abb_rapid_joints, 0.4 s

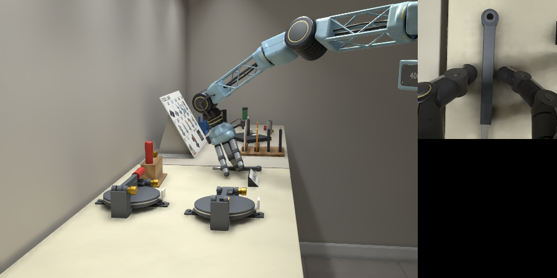R joints 70 90 25 38 139 -81 72, 372 -732 924, -40 22 -89, 49 87 -1, 26, tips 0 -26 176, 30 122 159, 0 23 178, -30 122 159. Torso joints 796. Camera 1141 933 1345, -36 -92 -17, -93 36 0
MoveAbsJ [69.8,90.0,25.0,38.0,138.9,-81.4,71.9], vmax, fine, tool0;
g_MoveTo 25.8;
Set_thumb [0.0,-25.8,175.6];
Set_index [30.3,122.2,159.3];
Set_middle [0.0,23.2,178.2];
Set_ring [-30.3,122.4,159.1];
Set_torso [795.9];

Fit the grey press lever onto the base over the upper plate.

MoveAbsJ [69.9,90.3,25.1,37.8,138.8,-81.2,71.4], vmax, fine, tool0;
g_MoveTo 3.2;
Set_thumb [0.0,-20.6,175.7];
Set_index [30.3,124.9,156.7];
Set_middle [0.0,15.0,178.1];
Set_ring [-30.3,125.1,156.6];
